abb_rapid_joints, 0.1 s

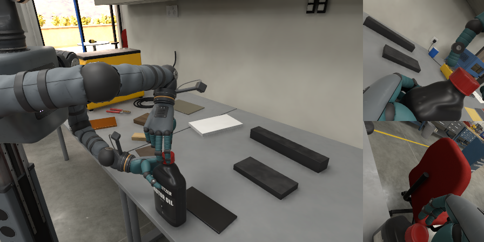R joints 96 -7 -104 66 -88 116 -15, 432 -5 230, 0 0 -100, -8 -100 0, 50, tips 11 14 124, 25 80 125, 5 79 125, -10 42 58, -22 41 53. L joints -8 17 -44 108 -64 -39 155, 428 1 129, 67 -70 -25, -73 -69 0, 51, tips 16 -12 124, 21 -79 126, 4 -79 125, -12 -79 121, -28 -77 109. Torso joints 733. Camera 535 -576 588, -10 91 -41, 100 9 -3
T_ROB_R: MoveAbsJ [96.4,-7.3,-103.6,66.1,-87.6,115.5,-15.2], vmax, fine, tool0;
T_ROB_R: g_MoveTo 49.9;
T_ROB_R: Set_thumb [11.2,14.5,123.7];
T_ROB_R: Set_index [24.7,79.6,125.1];
T_ROB_R: Set_middle [5.5,79.1,125.4];
T_ROB_R: Set_ring [-10.0,42.3,58.0];
T_ROB_R: Set_little [-22.0,40.9,53.1];
T_ROB_L: MoveAbsJ [-7.9,16.7,-43.6,107.9,-64.4,-38.9,155.3], vmax, fine, tool0;
T_ROB_L: g_MoveTo 51.5;
T_ROB_L: Set_thumb [15.6,-12.4,124.3];
T_ROB_L: Set_index [20.9,-78.9,125.5];
T_ROB_L: Set_middle [4.3,-79.0,125.2];
T_ROB_L: Set_ring [-12.2,-78.6,121.0];
T_ROB_L: Set_little [-28.1,-77.0,108.9];
Set_torso [733.2];

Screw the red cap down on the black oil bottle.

T_ROB_R: MoveAbsJ [102.5,-6.9,-105.7,67.6,-82.5,115.0,-17.4], vmax, fine, tool0;
T_ROB_R: g_MoveTo 59.4;
T_ROB_R: Set_thumb [14.2,9.5,124.7];
T_ROB_R: Set_index [23.7,84.3,125.0];
T_ROB_R: Set_middle [6.4,83.0,125.4];
T_ROB_R: Set_ring [-10.0,41.3,61.0];
T_ROB_R: Set_little [-20.8,39.5,57.5];
T_ROB_L: MoveAbsJ [-7.9,17.0,-43.7,109.4,-62.5,-40.0,153.2], vmax, fine, tool0;
T_ROB_L: g_MoveTo 36.6;
T_ROB_L: Set_thumb [15.3,-47.2,116.3];
T_ROB_L: Set_index [20.0,-60.3,122.3];
T_ROB_L: Set_middle [4.5,-69.6,123.1];
T_ROB_L: Set_ring [-11.5,-74.1,120.7];
T_ROB_L: Set_little [-28.3,-74.2,109.0];
